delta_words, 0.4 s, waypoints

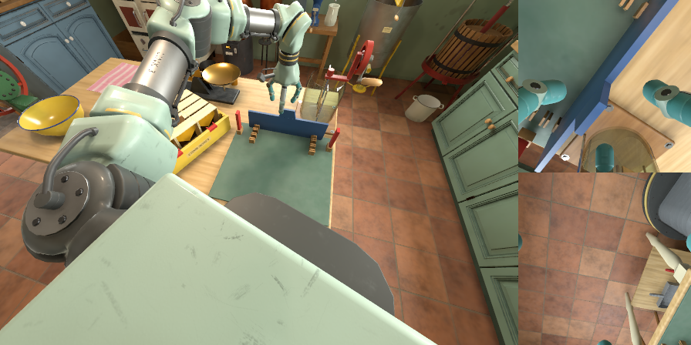R 530 264 -89, 0 100 0, -85 0 53, 142, tips 0 -82 147, 71 41 147, -71 41 147. L 87 433 571, -1 100 0, -78 -1 63, 74, tips 0 45 147, 39 -23 147, -39 -22 146. Base. Head 32 59. Camera 1401, 0 86 51, 100 0 0

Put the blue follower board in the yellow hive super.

R right 0t500500500m500500500 L right 30 up 2 near 1 cw 5 open 1i500500500m501500500 B500500500 E500500
